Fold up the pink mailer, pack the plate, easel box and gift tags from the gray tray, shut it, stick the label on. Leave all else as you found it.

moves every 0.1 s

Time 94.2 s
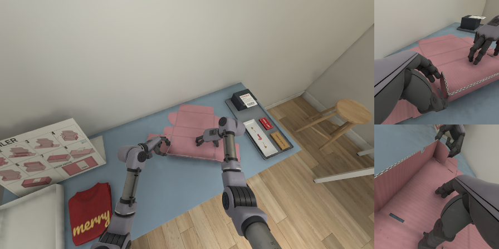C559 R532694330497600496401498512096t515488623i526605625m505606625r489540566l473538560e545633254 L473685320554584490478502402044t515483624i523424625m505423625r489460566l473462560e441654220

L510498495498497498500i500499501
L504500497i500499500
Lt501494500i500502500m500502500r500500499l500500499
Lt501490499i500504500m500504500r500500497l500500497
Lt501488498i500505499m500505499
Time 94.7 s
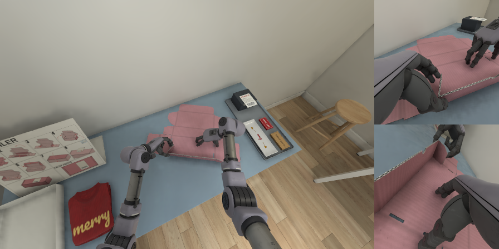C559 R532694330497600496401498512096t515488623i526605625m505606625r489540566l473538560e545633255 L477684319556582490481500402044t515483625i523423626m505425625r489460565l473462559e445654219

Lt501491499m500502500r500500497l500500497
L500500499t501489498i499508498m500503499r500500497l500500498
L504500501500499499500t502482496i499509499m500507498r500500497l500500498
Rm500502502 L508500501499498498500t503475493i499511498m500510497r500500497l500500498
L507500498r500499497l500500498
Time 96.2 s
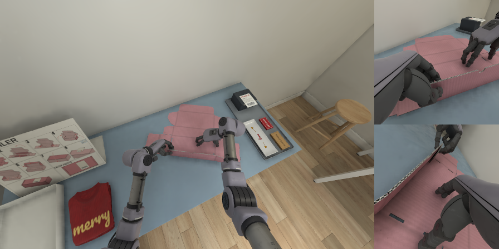C559 R532694330497600496401498512096t515488623i526605625m505606625r489540566l473538560e545633254 L480684316558581490483500401001t515459621i521442624m505445622r488457556l472460551e448654216

L500500497t503483494i499511497m500508497
Lt504482493i499511496m500508496
Li499512496m500509496
Lt504482493i499511496
Lt503484494i499510497m500508497
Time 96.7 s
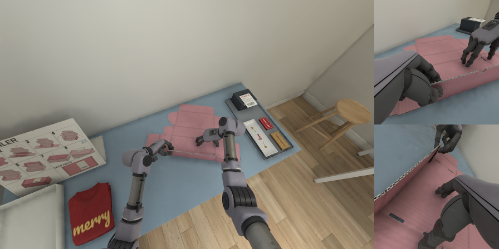C559 R532694330497600496401498512096t515488623i526605625m505606625r489540566l473538560e545633254 L480684316558581490483500401001t515460622i521443624m505446622r488457556l472460551e448654215

Lt502489497i499506498m500505498
Lt501497499i500502499m500501499
Lt500500499i500499500m500499500
Li500499500
Lt500500499i500499500m500499500
Rm500504501 Lt501500500i500498500m500498500
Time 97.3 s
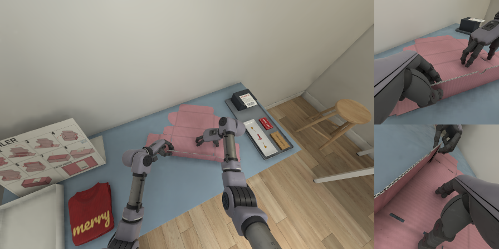C559 R532694330497600496401498512096t515488623i526605625m505607625r489540566l473538560e545633255 L480684316558581490483500401005t514463622i521441625m505445622r488457556l472460551e448654215

Lt501502500i500496500m500496500
Lt501508501i501491500m500491501r500501503l500501503
Lt501511501i501489500m500491502r500501505l500501504
Lt501512501i501490500m500492502r500501506l500501505
Lt501508501i501493501r500501506l500501505
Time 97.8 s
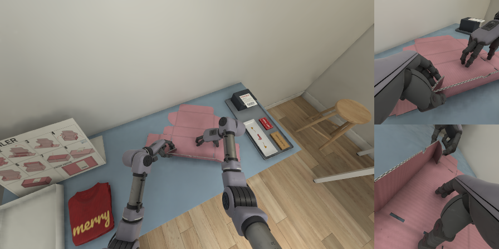C559 R533694330497600496401498512096t515488623i526605625m505607625r489540566l473538560e545633255 L480684316558581490483500401029t515476624i523428625m505434624r488459561l473461555e448654215

Rm500503501 Lt500502501m500497501r500501505l500501504
L498500498t500498501i500502501l500501503
L498494499i500504500r500501502
L496488501t500498500i500501500
Rm500502502 L490480503t500492498i500502499m500502499
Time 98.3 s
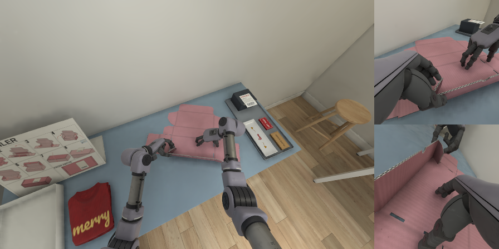C559 R533694330498600496401498512096t515488623i526605625m505608625r489540566l473538560e545633255 L480680316558581490483500401032t515477625i523428626m505432625r489460566l473462559e448654216

L484475504m500503499r500500497l500500497
L482473505t500499500i500503500m500500501r500499500l500500501
L484476504m500498501r500500501l500500501
L491487501t500504501r500500502
hold
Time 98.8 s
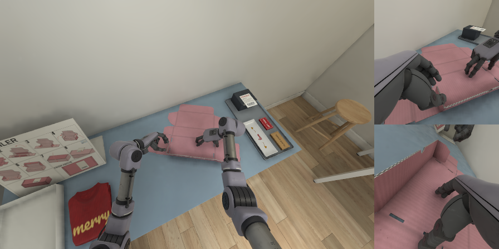C559 R532694330497600496401498512096t515488623i526605625m505606625r489540566l473538560e545633254 L473669319558581490483500401027t515474625i522431625m505432625r489460566l473462559e439654221

hold
L498501498
hold
hold
hold
Rm500502501
hold
hold
hold
Rm500501502
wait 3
Rm500501503
hold
hold
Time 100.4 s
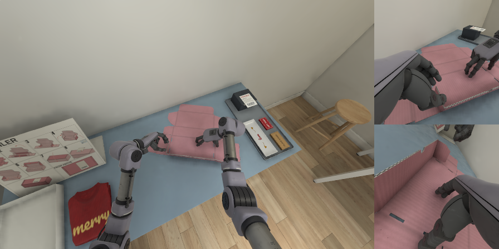C559 R532694330497600496401498512096t515488623i526605625m505606626r489540566l473538560e545633255 L473669319558581490483500401028t515475625i522431625m505431625r489460566l473462559e439654221

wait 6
Rm500502501
hold
hold
hold
hold
Lt500502500i500497501m500502499
Lt500511502i501487503m500513491
Lt500524502i502476502m500522475
Lt500531499i502473499m500520460
Rm500501502 Lt500526496i502477496m500511462
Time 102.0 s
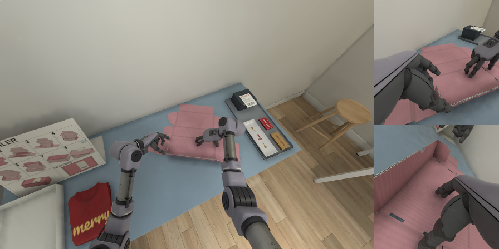C559 R532694330497600496401498512096t515488623i526605625m505607625r489540566l473538560e545633255 L473669319558581490483500401051t515497627i525408628m505453599r489460566l473462559e439654221

Lm500501478
Lm500501490
Lm500501496
hold
L498502501502503502500t500491501i499507501
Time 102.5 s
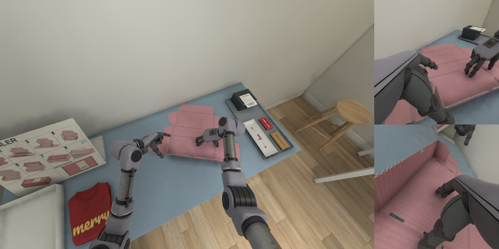C559 R532694330497600496401498512096t515488623i526605625m505607625r489540566l473538560e545633255 L473669319558581490483500401071t515512623i526395624m505457575r489460566l473462559e439654221

R498514492496500494500 L497503508506509504500t500487501i499511501
L497503512509512505500t500486501i499512501
L497504513510513506500t500488495i499511497
L497505513510514506500t500489490i499510493
L497504513510514506500t500489486i499510488
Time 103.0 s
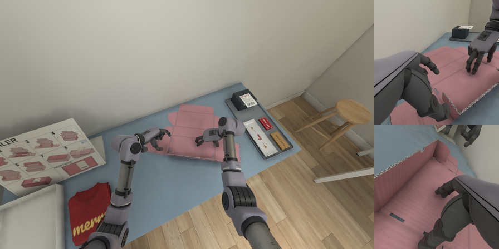C559 R532694330498600496401498512096t515488623i526605625m505607625r489540566l473538560e545633255 L472671326548587492461512409041t515492620i524414623m505457575r489460566l473462559e436652229

L497504513510513506500t501496493i500507490
Rm500500503 L497504512509513506500t501496493i500504493
L497504512509514506500t500498499i500502500
L497504513510514506500t500491498i499507499m500500497r500500498l500500498
Rm500500502 L497505512510513506500t500499500i500501500m500500499r500499500l500500501
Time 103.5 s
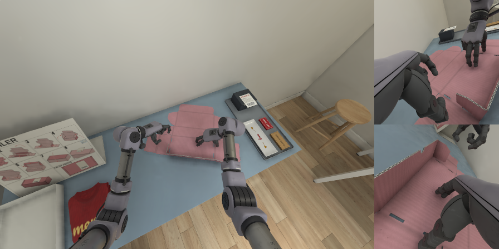C559 R532693330498600496401498512096t515488623i526605625m505607626r489540566l473538560e545633254 L471673334536593497437522425028t515483610i524423613m505457574r489460566l473462559e435650239

L497505512510513507500t500495499i499505498m500500499r500500499l500500499
L497504512509513506500t500504499i500497497m500500501r500500501l500500501
L497504512509513506500m500500501
L496505512509513506500
L497505512509513506500i500499500
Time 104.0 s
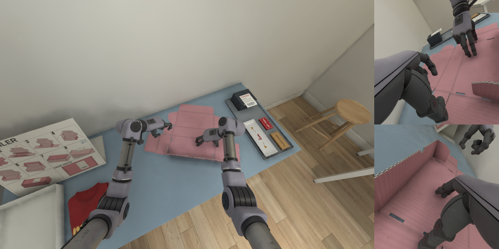C559 R532693330498600496401498512096t515488623i526605625m505607625r489540566l473538560e545633254 L470676342526596507418526449029t516484609i524423610m505457574r489460566l473462559e435646249

L496504512510513506500
L497504511510514506500
L497505511509513506500
L497505512509513506500
L496506511510513506500
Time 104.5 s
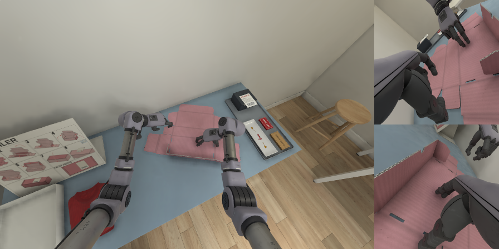C559 R532693330498600496401498512096t515488623i526605625m505607625r489540566l473538560e545633255 L468678351518596519405523476030t516485609i524422610m505457574r489460566l473462559e437641258

L497506509510513506500
L498511508509513506500
L499517509507511505500
L500528507505507504500
L502541502
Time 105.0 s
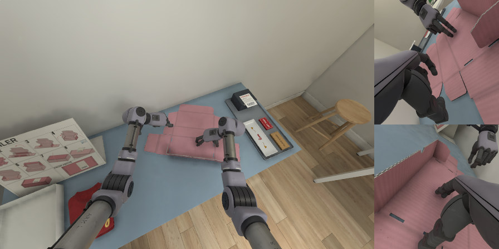C559 R532693330498600496401498512096t515488623i526605625m505607625r489540566l473538560e545633254 L468686357515594530401515500030t516485609i524422610m505457574r489460566l473462559e440637266

Rm500500501 L503538498
L500518497
L498504498
Rm500499502
hold
Rm500499503
hold
L499502497
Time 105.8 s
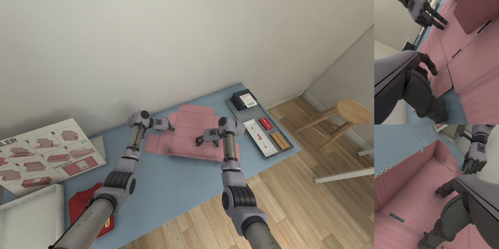C559 R532694330498600496401498512096t515488623i526605625m505607625r489540566l473538560e545633255 L469695357514594531401515500030t516485609i524422610m505457574r489460566l473462559e441635267

hold
hold
Rm500499503
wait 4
L500505498
L503508498
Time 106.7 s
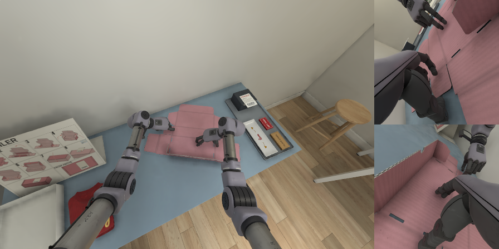C559 R532694330498600496401498512096t515488623i526605625m505606625r489540566l473538560e545633255 L469696357514594531401515500030t516485609i524422610m505457574r489460566l473462559e442635267

L505506497
L507504496
L507504495
R499515492 L505504496500501498500
Rm500501502 L503503495500503492500
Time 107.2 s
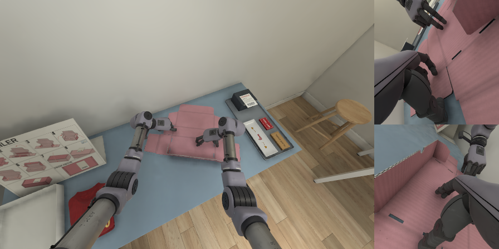C559 R532694330498600496401498512096t515488623i526605625m505605625r489540566l473538560e545633255 L472697357514594531401514500031t514485608i524422610m505457574r489460566l473462559e443635267

L502502495500504486500
L501501495500505483500t502498500
L501501495500505483500
Rm500503502 L502499495500503489500
L503496495
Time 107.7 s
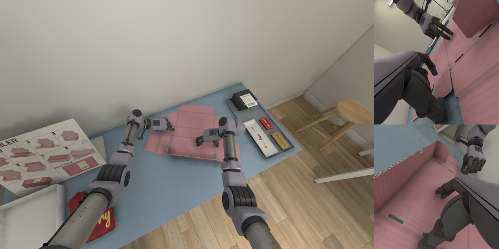C559 R532694330497600496401498512096t515488623i526605625m505605625r489540566l473538560e546633254 L472695357537588530407536508031t515486609i524422610m505457574r489460566l473462559e437631272

Rm500504502 L505491496499501497500
L506486497t502497499
L510483496500500498500
L514483495500500497500t501496498
Rm500504501 L519485494
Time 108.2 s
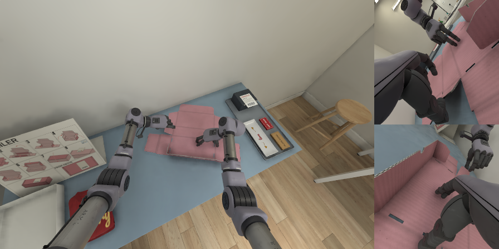C559 R532693330498600496401498512096t515488623i526605625m505606626r489540566l473538560e546633255 L475686356540587530408539509030t516485609i524422610m505457574r489460566l473462559e436634269

L521488494500501498500t501497499
L521494494500501498500
L520498495501500498500t501499500
L520503495501500498500
L520507494501501498500
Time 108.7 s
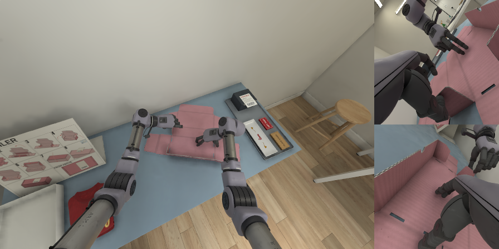C559 R532694330498600496401498512096t515488623i526605625m505607625r489540566l473538560e545633255 L487683354543585531410542510028t516483608i524422610m505457574r489460566l473462559e442636266

L519510495501501498500t500500501
Rm500501502 L516511495
L514513495501500499500t500501501
L511514496
L508513497500500499500t500501500
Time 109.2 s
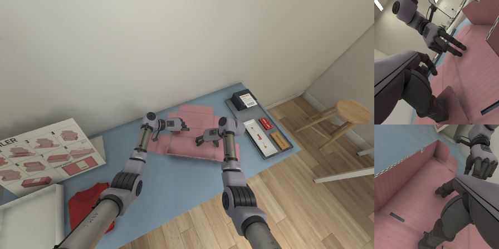C559 R533694330498600496401498512096t515488623i526605625m505607625r489540566l473538560e545633255 L496689353546583532411544512029t516484609i524422610m505457574r489460566l473462559e448636266

L505512497
Rm500500502 L502508497
L498500498t499500500
L490483499500500501500
L481466500499500502500
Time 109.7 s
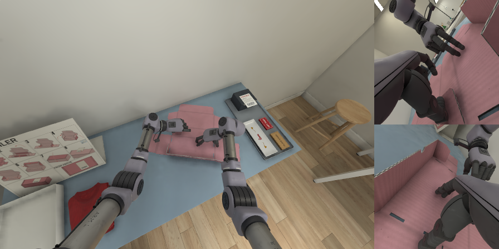C559 R532694330498600496401498512096t515488623i526605625m505607625r489540566l473538560e545633255 L497688353546583532411544512030t515484608i524422610m505457574r489460566l473462559e448636266

Rm500500503 L472464497497500504500
L465473492495501505500
L460489485493501507500
Rm500500502 L456501481493502508500
Rm500500502 L455507479492502508500
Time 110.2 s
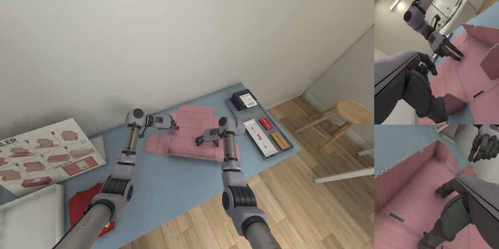C559 R532694330498600496401498512096t515488623i526605625m505607626r489540566l473538560e545633255 L478677348536590524407535510030t515484608i524422610m505457574r489460566l473462559e437639261

L455507480492502509500
L456507480492503509500
L455508480492503509500
L457514482493502509500
L462522483493501509500
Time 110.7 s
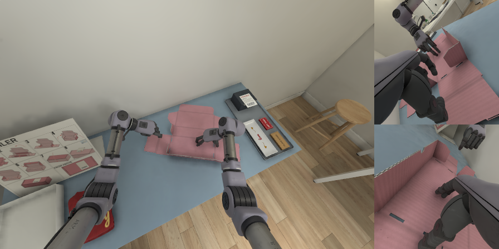C559 R532694330497600496401498512096t515488623i526605625m505607625r489540566l473538560e545633255 L454682338522597510403521509030t515484608i524422610m505457574r489460566l473462559e424639258

L473534489496501509500
L485540496499500508500
L494527498
Rm500500501 L497509498
hold
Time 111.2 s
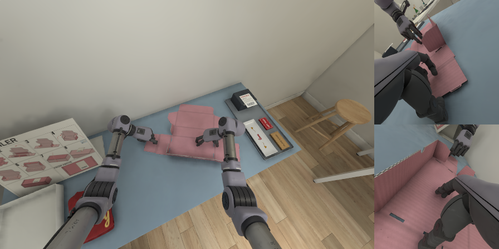C559 R532694330498600496401498512096t515488623i526605625m505607625r489540566l473538560e545633255 L446696335512599506401511509030t515484608i524422610m505457574r489460566l473462559e425639259

hold
hold
Rm500500503
hold
Rm500499503 L499501498
hold
hold
hold
hold
hold
hold
hold
Rm500499503
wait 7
Rm500500503
hold
hold
hold
hold
Rm500500502
hold
hold
Rm500500501
hold
hold
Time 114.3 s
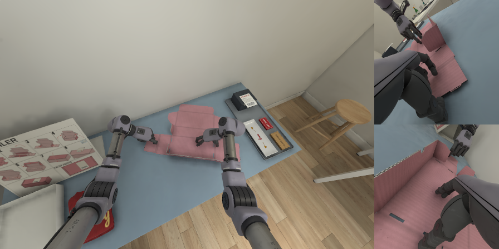C559 R532694330498600496401498512096t515488623i526605625m505607625r489540566l473538560e545633255 L446696335512599506401511509030t515484608i524422610m505457574r489460566l473462559e425639259

hold
hold
L499505497
L501508497
L504507497
L506505497
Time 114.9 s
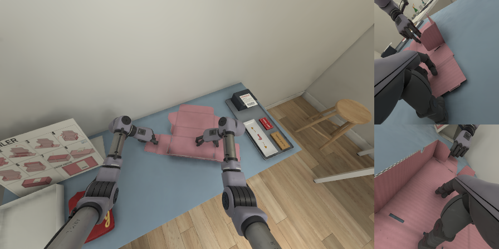C559 R532694330498600496401498512096t515488623i526605625m505606625r489540566l473538560e545633255 L446697335511599506401511509030t515484608i524422610m505457574r489460566l473462559e426639259

Rm500500503 L507505496
L507505495500499498500
L506503495500500493500
Rm500502503 L504502495499501487500
L503501496498501484500t501499500
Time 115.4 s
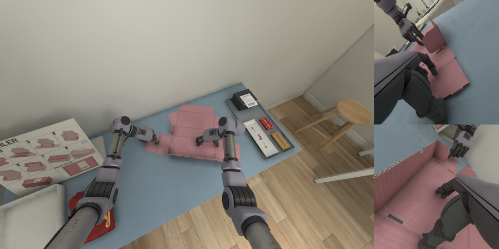C559 R532694330497600496401498512096t515488623i526605625m505604625r489540566l473538560e546633255 L448697335516598507402516509031t515486609i524422610m505457574r489460566l473462559e425639259

Rm500503502 L503500495498501484500t501498500
Rm500504502 L504499495499501489500
L504497496
Rm500504501 L505493496t501497500
Rm500504501 L505488496t501496499
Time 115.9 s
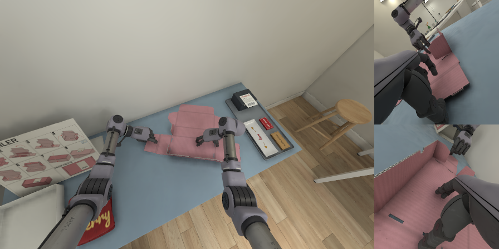C559 R532693330497600496401498512096t515488623i526605625m505605626r489540566l473538560e546633255 L448694335532594505406532510032t515487609i524422610m505457574r489460566l473462559e421636261

Rm500504501 L508481496500499499500
Rm500504501 L511474495501498499500t501495498
L514472494501497498500
L516473494501496498500t502496499
L520475493502495499500t502497499
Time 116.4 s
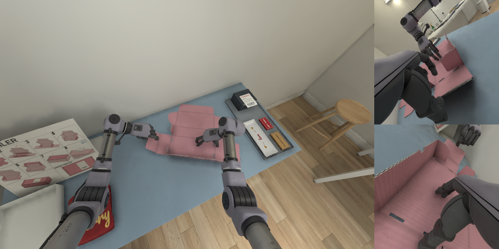C559 R532694330498600496401498512096t515488623i526605625m505607625r489540566l473538560e545633255 L454680334533594508406533507029t515484608i524422610m505457574r489460566l473462559e418640254

Rm500503502 L523477492503494498500
L527480491504493498500
L528484491504493498500t501500500
Rm500502502 L532488492503495498500
L535490492t501501501
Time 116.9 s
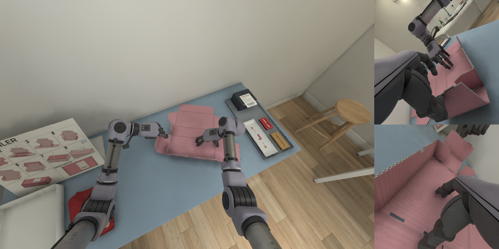C559 R532694330498600496401498512096t515488623i526605625m505607625r489540566l473538560e545633255 L469669331534592518406535498028t516483607i524422610m505457574r489460566l473462559e425646245

L536493493501499499500t501501501
L532498494t501501501
L526502494
L521502495
L513496496t500501501
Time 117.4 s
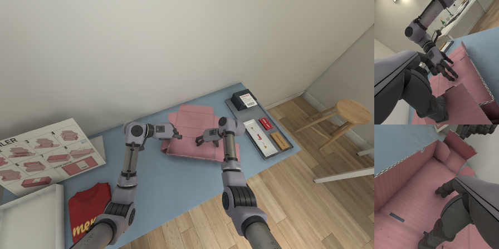C559 R532694330498600496401498512096t515488623i526605625m505607625r489540566l473538560e545633255 L485667329535592520407536498029t516484608i524422610m505457574r489460566l473462559e442649243

L506488497
Rm500501503 L498483498t500501500
Rm500501503 L493483499
L493490499
Rm500500502 L496497499t499500500
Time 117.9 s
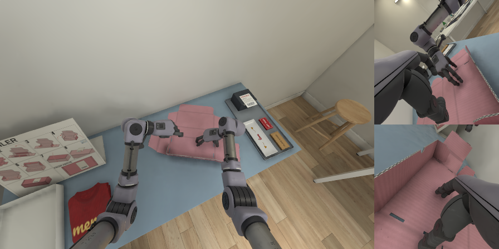C559 R532693330498600496401498512096t515488623i526605625m505607626r489540566l473538560e545633255 L486660329535592520407536498030t516485609i524422610m505457574r489460566l473462559e442648245

hold
hold
hold
hold
hold
Rm500500501
hold
hold
hold
hold
hold
hold
hold
hold
hold
Rm500499503
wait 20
Rm500499503
hold
hold
hold
hold
Rm500499502
hold
hold
hold
hold
hold
hold
hold
hold
Rm500499502
hold
hold
Li500499501
Lt500502505i500495507m500500508
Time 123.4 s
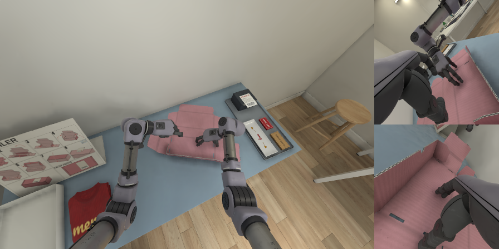C559 R532694330498600496401498512096t515488623i526605625m505607625r489540566l473538560e545633255 L486660329535592520407536498031t515485609i524422611m505457574r489460566l473462559e442648245

Lt500510513i501485514m500490530
Lt500521514i502477513m500463547
Lt500524508i502480506m500440540
Li501491501m500455521
Li500496499m500473502
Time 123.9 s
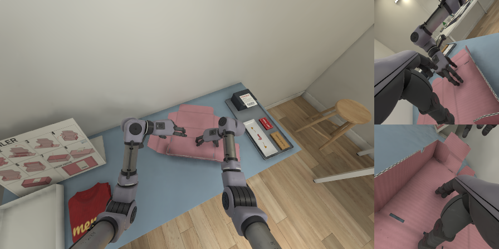C559 R532694330498600496401498512096t515488623i526605625m505607625r489540566l473538560e545633255 L486660329535592520407536498094t515510623i526396625m505405626r489460566l473462559e442648245

Lm500489499
hold
hold
hold
R502493495499500498500t500508502i500498501m500498502 L500505497498503504500t500493501i499506501m500502500
R505471498503500501500t500511502i499495501m500495501 L502509496497506507500t500491501i499509501m500505500
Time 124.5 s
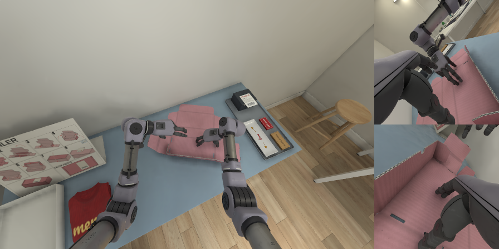C559 R532693329497600496401497512096t515489623i526604625m505606627r489540566l473538560e546634254 L486661328533593518406534499096t515511623i526396624m505395625r489460566l473462559e444648246

R511453502506500502500t500513502i499492501m500492499 L505510497497508507500t500492501i499508501m500506500
R516451500507501503500t500512500i499490500m500490498 L506509500497508507500m500506500
R514463492504504505500t500511500i499490500m500491499 L505510499497508508500t500498500m500501500
R512477485501508506500t500509500i499491500m500491500 L504511497497508508500t500499500m500503500
R509487483498512506500t500507500i499491500m500490500 L504511498497507508500
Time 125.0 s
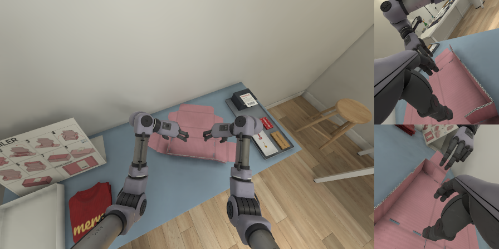C559 R539671327489599506402488518068t515508625i524589626m505593625r489540566l473538560e551640246 L488666327522597508403521512085t515502624i525404625m505401625r489460566l473462559e452644252

R507495483495515506500t500506500i499490500m500489500 L504511499497507507500
R506499482493516506500i499491500m500489500 L504513499497506507500
R506501481493516506500t500503500i500497500m500495500 L504515499497505507500
R506502480494516506500t500503500i500496500m500495500 L505517498497503506500
R506503481495516506500t499503500m500496500 L505518499498501505500
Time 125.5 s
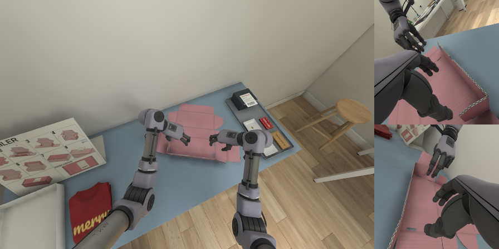C559 R542670317479598501414481547050t516514625i523579626m505580625r489540566l473538560e555647233 L490674326510600501403509521084t515502624i525404625m505403625r489460566l473462559e460641256

R506503480494516506500i500497499m500498499 L505520499498500505500
R506502480494516506500t500512498i499493498m500494498r500500498l500500498 L504520500498500505500
R506502481494516506500t500501500i500499500m500499500r500500499l500500499 L504520500498500505500
R506502481494516506500i500502500m500500501 L505519500498500505500
R506502481494516506500r500500501l500500501 L505519500498500505500
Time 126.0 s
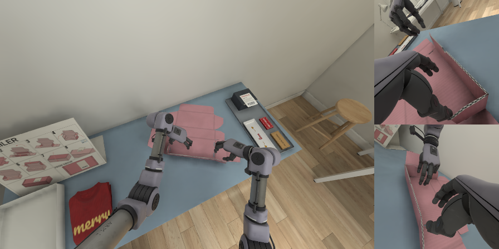C559 R545671306468595498435480574041t515519624i523575625m505575625r489540565l473538559e560652216 L492685326501600496402501521084t515502624i525404625m505403625r489460566l473462559e464639257

R506502481495516506500 L504519500499499505500
R506502481495516506500 L503517500499500504500
R506503480494516506500 L502514500500500503500
R506503481494516505500 L501510501500500503500
R505502481494516505500 L500509499500500502500
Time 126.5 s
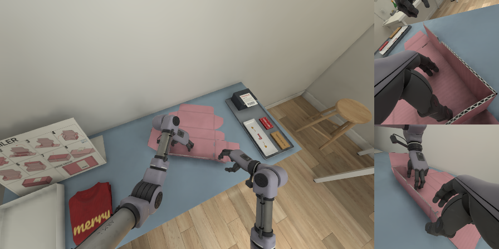C559 R548672295457591500463483592044t515517625i523577625m505576625r489540566l473538559e563653198 L494693326494600494402495521083t515502624i525404625m505404624r489460566l473462559e467637258

R505503481494516506500 L499510498
R506505482494516506500 L498512497m500499502
R505509484495514505500 L498513496m500499503
R504516486496512504500 L498515495m500498504
R503532491497507503500 L497517494
